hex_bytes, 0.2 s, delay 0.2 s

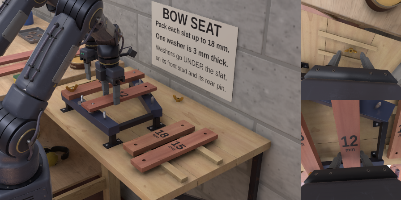R -137 634 1280, 0 100 0, 60 0 -80, 57. L -233 688 1608, 0 100 0, 67 0 75, 61. Base. Camera 735, 0 45 89, 100 1 0

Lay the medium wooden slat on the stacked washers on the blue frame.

7FE80081B80080080092D80080080080080080072A800800800
